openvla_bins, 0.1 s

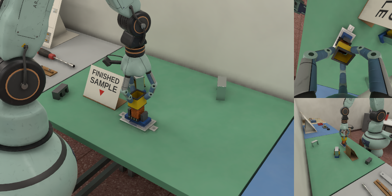R -33 -10 1168, 1 83 56, 62 -44 64, 46, tips 0 -30 146, 27 15 146, -27 15 146. Base. Camera 757, -2 -83 -56

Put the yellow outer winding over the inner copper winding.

128 130 130 128 128 128 55 128 128 128 128 128 128 128 128 128 128 128 128
